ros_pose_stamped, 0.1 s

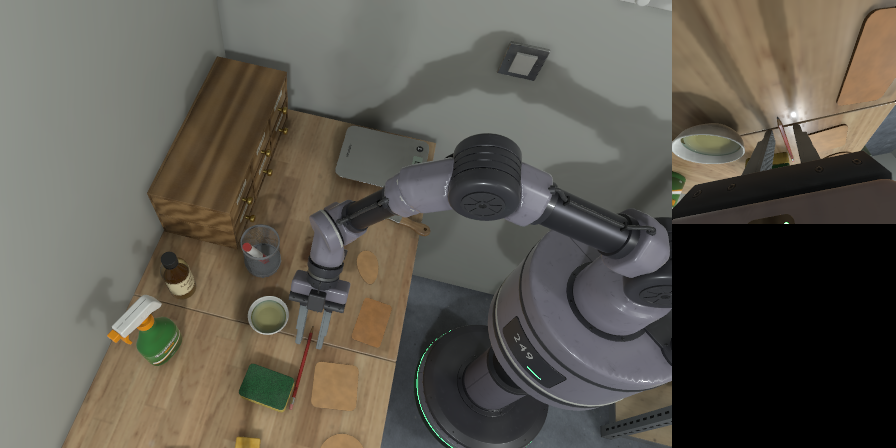R 521 -262 18, 41 41 -82, -71 71 0, 32. Camera 699 5 1069, -30 -39 -87, -85 52 6
pose: {position: {x: 0.5212, y: -0.2617, z: 0.0175}, orientation: {x: -0.365, y: 0.880, z: 0.116, w: 0.279}}
gripper: {position: 0.0324}

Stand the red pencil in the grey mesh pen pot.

pose: {position: {x: 0.5213, y: -0.2618, z: 0.0176}, orientation: {x: -0.365, y: 0.880, z: 0.116, w: 0.279}}
gripper: {position: 0.0004}
